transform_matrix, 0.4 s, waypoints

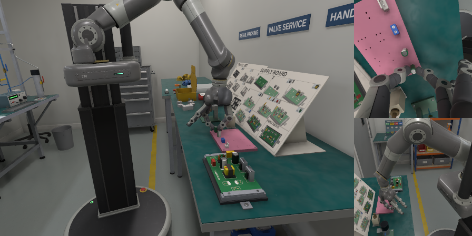R 267 470 843, -4 -4 -100, -62 -79 6, 10, tips 0 -17 175, 30 114 166, 0 16 177, -30 111 168. Base. Camera 1007 62 1159, -91 28 -31, 31 95 -4
matrix: 0.787 -0.616 -0.036 0.267 -0.617 -0.786 -0.043 0.470 -0.002 0.056 -0.998 0.843; gripper: 0.010; thumb: 0.000 -0.017 0.175; index: 0.030 0.114 0.166; middle: 0.000 0.016 0.177; ring: -0.030 0.111 0.168
base: 0.000 0.000 0.000

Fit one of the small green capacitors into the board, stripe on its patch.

matrix: 0.787 -0.616 -0.036 0.268 -0.617 -0.786 -0.043 0.470 -0.002 0.056 -0.998 0.861; gripper: 0.000; thumb: 0.000 -0.003 0.170; index: 0.030 0.104 0.172; middle: 0.000 -0.005 0.168; ring: -0.030 0.107 0.171
base: 0.000 0.000 -0.001
